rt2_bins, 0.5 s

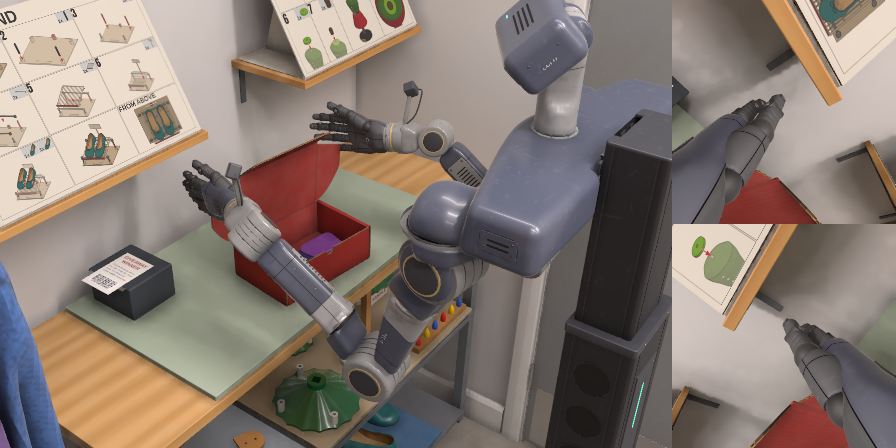R 582 -132 260, 53 85 -1, 83 -52 -19, 29, tips 55 104 74, 27 143 97, 4 153 102, -18 144 98, -40 127 80. L 604 89 261, 36 -93 0, -92 -35 19, 30, tips 56 -104 74, 26 -143 97, 4 -153 102, -17 -145 97, -39 -124 84. Base. Camera -407 1090 1033, 52 -67 -53, -79 -61 0

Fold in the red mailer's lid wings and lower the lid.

0 105 142 125 129 128 128 177 128 128 128 128 128 128 128 128 128 128 128 128 127 126 130 102 117 124 128 128 128 178 128 128 128 128 128 128 128 128 128 128 128 128 127 128 127 128 128 128
